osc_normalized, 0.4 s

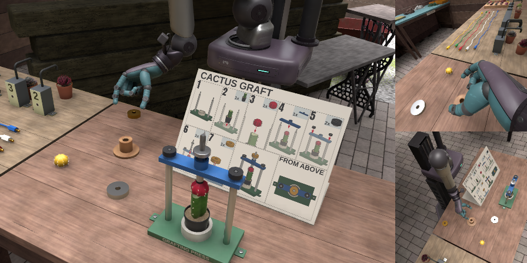R 370 -233 987, 67 13 -73, 17 -99 -2, 47, tips 15 4 124, 15 89 125, 6 43 74, -10 40 66, -22 39 60. Base. Camera 1140 333 1479, -78 -35 -52, -44 90 5

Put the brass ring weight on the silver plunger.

[-0.466, -0.256, -0.219, -0.014, 0.016, -0.140, 0.02, 0.000, 0.000, 0.000, 0.000, 0.000, 0.000, 0.000, 0.000, 0.000, 0.000, 0.000, 0.000, 0.000, 0.000, 0.000, 0.000, 0.000, 0.000]
